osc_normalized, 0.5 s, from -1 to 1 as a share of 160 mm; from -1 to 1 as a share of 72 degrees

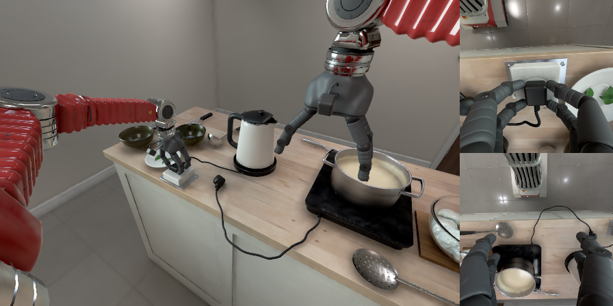R 463 86 321, 0 0 -100, 0 100 0, 126, tips 18 -74 147, 18 74 147, -18 74 147, -18 -74 147. L 532 566 51, 11 -4 -99, 8 100 -3, 33, tips 19 23 145, 18 -26 146, -18 -23 146, -18 25 146. Head 33 34. Camera 95 48 545, 70 45 -56, 54 -84 0

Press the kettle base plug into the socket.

[0.002, 0.000, -0.001, 0.000, 0.000, 0.000, -1.00, 0.000, 0.000, 0.000, 0.000, 0.000, 0.000, 0.000, 0.000, 0.000, 0.000, 0.000, 0.000, -0.008, 0.000, 0.237, 0.000, 0.000, 0.000, 0.24, -0.005, 0.069, 0.003, 0.000, -0.065, -0.005, 0.000, -0.091, -0.005, 0.000, 0.066, -0.004, 0.000, 0.000]
